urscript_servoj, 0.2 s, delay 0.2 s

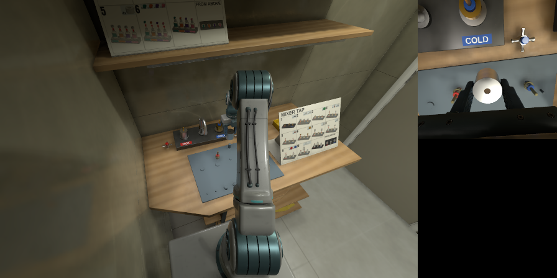R joints 17 45 -2 86 2 49 -20, 613 -185 128, 0 0 -100, 0 -100 0, 45. Torso joints 610. Base. Head -17 46. Camera 1 127 772, 67 -20 -72, -29 -96 0
servoj([0.2992, 0.7830, -0.0339, 1.5033, 0.0296, 0.8577, -0.3431])
rq_move(150)
set_torso([0.610])
set_base([0.000, 0.000, 0.0000])
set_head([-0.2929, 0.8015])

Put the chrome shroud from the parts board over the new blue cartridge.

servoj([0.2415, 0.9941, -0.0330, 0.9424, 0.0284, 1.2051, -0.2703])
rq_move(173)
set_base([0.000, 0.000, 0.0002])
